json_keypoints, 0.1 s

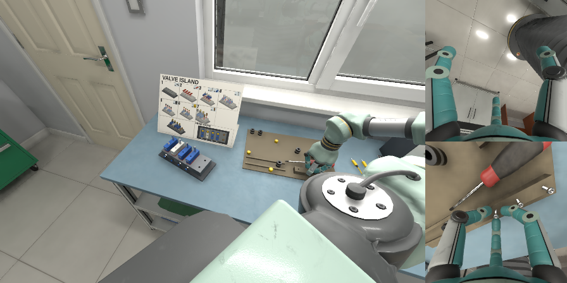R 149 -619 815, 0 0 -100, -93 36 0, 19, tips 0 -17 147, 15 9 147, -15 9 147. L 310 329 1098, 0 0 -100, 0 -100 0, 142, tips 0 82 147, 71 -41 147, -71 -41 147. Base. Head -38 46. Camera 86 -51 1391, 55 -43 -72, -61 -79 0
{"right": {"points": [148.7, -619.3, 934.5, 166.7, -626.5, 814.5, 130.4, -612.5, 814.5], "thumb": [0.0, -17.5, 146.5], "index": [15.1, 9.1, 146.6], "middle": [-14.9, 8.8, 146.9]}, "left": {"points": [309.9, 328.9, 1217.6, 309.7, 247.8, 1097.6, 309.6, 409.9, 1097.6], "thumb": [0.0, 82.0, 146.6], "index": [71.1, -41.0, 146.5], "middle": [-71.1, -41.0, 146.5]}, "base": [0.0, 0.0, 0.000], "head": [-0.659, 0.798]}

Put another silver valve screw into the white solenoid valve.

{"right": {"points": [148.8, -619.3, 934.4, 162.2, -624.8, 814.4, 134.9, -614.2, 814.5], "thumb": [0.0, -12.5, 146.5], "index": [11.1, 6.1, 146.6], "middle": [-9.9, 5.8, 146.9]}, "left": {"points": [310.1, 328.9, 1217.6, 309.8, 247.7, 1097.7, 309.7, 409.8, 1097.5]}, "base": [0.1, 0.1, 0.000]}
